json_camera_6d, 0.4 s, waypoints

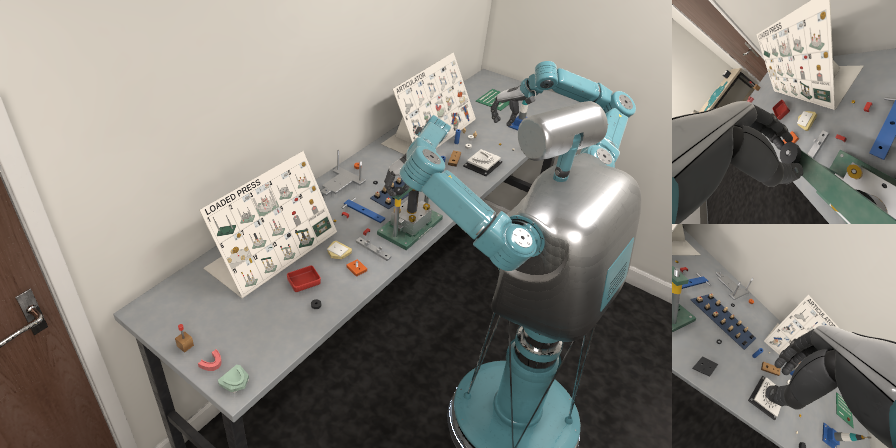R 568 -352 2108, 0 76 65, -75 -42 50, 28, tips 15 25 124, 23 69 125, 7 68 126. L 199 -110 1953, 0 76 64, 89 -30 35, 33, tips 15 -23 124, 24 -71 125, 6 -71 125. Base. Camera 1388, 0 -76 -64
{"right": {"position": [0.568, -0.352, 2.108], "rotation": [-0.658, 0.488, -0.573, -0.753, -0.424, 0.504], "gripper": 0.028, "thumb": [0.015, 0.025, 0.124], "index": [0.023, 0.069, 0.125], "middle": [0.007, 0.068, 0.126]}, "left": {"position": [0.199, -0.110, 1.953], "rotation": [-0.459, -0.573, 0.679, 0.889, -0.296, 0.351], "gripper": 0.033, "thumb": [0.015, -0.023, 0.124], "index": [0.024, -0.071, 0.125], "middle": [0.006, -0.071, 0.125]}, "base": [0.000, 0.000, 0.000]}

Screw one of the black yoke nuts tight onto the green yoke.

{"right": {"position": [0.568, -0.352, 2.109], "rotation": [-0.669, 0.482, -0.566, -0.744, -0.428, 0.514], "gripper": 0.028, "thumb": [0.015, 0.026, 0.124], "index": [0.024, 0.068, 0.125], "middle": [0.007, 0.068, 0.126]}, "left": {"position": [0.200, -0.110, 1.954], "rotation": [-0.455, -0.573, 0.682, 0.890, -0.294, 0.348], "gripper": 0.026, "thumb": [0.015, -0.027, 0.124], "index": [0.024, -0.067, 0.125], "middle": [0.006, -0.068, 0.125]}, "base": [0.000, 0.000, 0.000]}
